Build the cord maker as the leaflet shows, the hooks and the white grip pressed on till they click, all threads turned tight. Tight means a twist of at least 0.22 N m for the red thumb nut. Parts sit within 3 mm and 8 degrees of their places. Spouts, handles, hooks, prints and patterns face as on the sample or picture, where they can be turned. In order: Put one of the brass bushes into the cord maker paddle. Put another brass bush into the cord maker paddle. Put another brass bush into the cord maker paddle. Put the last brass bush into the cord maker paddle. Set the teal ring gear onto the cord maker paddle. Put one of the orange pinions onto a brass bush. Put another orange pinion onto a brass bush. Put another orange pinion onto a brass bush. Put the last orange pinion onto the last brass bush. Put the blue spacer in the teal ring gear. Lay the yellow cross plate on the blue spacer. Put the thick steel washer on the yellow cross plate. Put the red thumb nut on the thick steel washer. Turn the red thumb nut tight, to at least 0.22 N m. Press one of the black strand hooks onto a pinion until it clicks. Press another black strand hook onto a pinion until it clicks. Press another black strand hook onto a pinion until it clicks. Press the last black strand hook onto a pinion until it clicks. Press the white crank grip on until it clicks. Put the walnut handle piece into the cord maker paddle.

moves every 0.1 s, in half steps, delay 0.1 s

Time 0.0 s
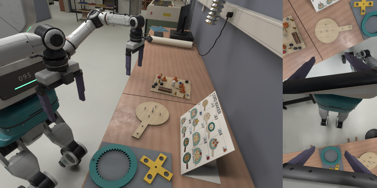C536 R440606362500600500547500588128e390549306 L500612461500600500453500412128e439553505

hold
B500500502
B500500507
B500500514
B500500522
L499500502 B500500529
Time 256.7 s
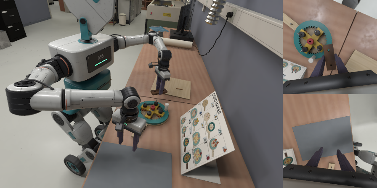C536 R497651356500600500412500547060e424575339 L543656469500600500464500593039e532586543

L454500399500468500500
L453500401498468499500
L453500401498468501500
L453498401498470501500
L452500401498470499500
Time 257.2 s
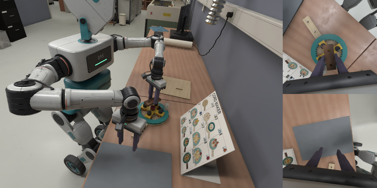C536 R497651356500600500412500547060e424575339 L530656442500600501438500578039e536585516

L452500401498468499500e481494398
L453502401500468500500e474494402
L455508403498468499500
L460530415498472499500
L469550430498478499500
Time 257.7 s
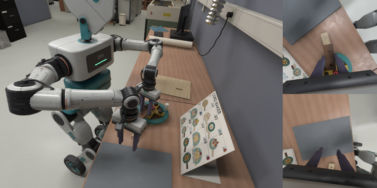C536 R497651356500600500412500547060e424575339 L519657417500600501419499559039e530585488

L481564456498486499500
L491566479
L498550493
L500530500
L501516502
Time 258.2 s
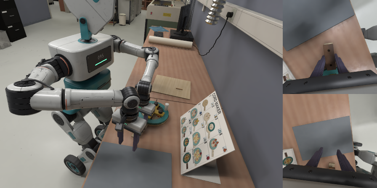C536 R497651356500600500412500547060e424575339 L512672404500600500412500547039e525593477

hold
L500502500
hold
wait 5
L500502500
L500506500
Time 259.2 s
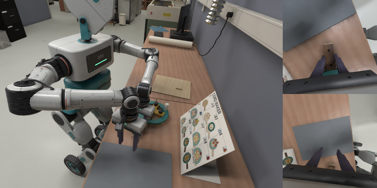C536 R497651356500600500412500547060e424575339 L512674404500600500412500547039e525594477

L500508500
L500508500
L500508500
L500508500
hold
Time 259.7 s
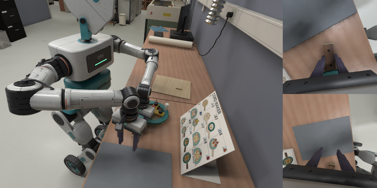C536 R497651356500600500412500547060e424575339 L512676404500600500412500547039e525595477

hold
L500514500
L499522502
L499530502
L499536502
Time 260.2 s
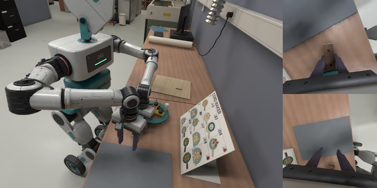C536 R497650356500600500412500547060e424575339 L512676404500600500412501547039e525595477

L499538502
L499538502
L499532502
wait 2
L499516502
L499508502500500500510
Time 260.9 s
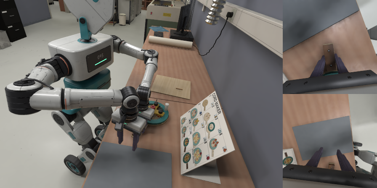C536 R497650356500600500412500547060e424575339 L512679404500600500412500547039e524597477

L499506502500500500509
hold
L500502500
hold
hold
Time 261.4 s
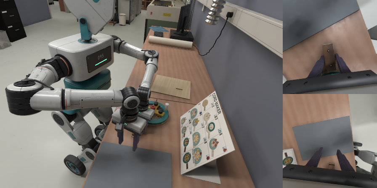C536 R497651356500600500412500547060e424575339 L512680404500600500412500547048e525597477

hold
hold
L500484500500500500522
L500466500
L500442500
L500422500
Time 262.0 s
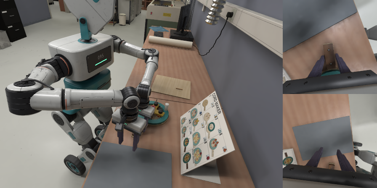C536 R497651356500600500412500547060e424575339 L512675404500600499412500547057e525595477

L500406500
L498406499
L498426499
L500454500502500501500
L500478500
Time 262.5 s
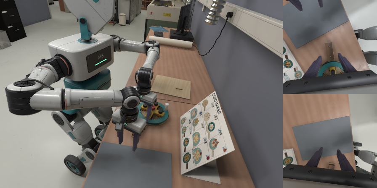C536 R497651356500600500412500547060e424575339 L512654404500600499412501547070e525583479

hold
hold
hold
hold
hold
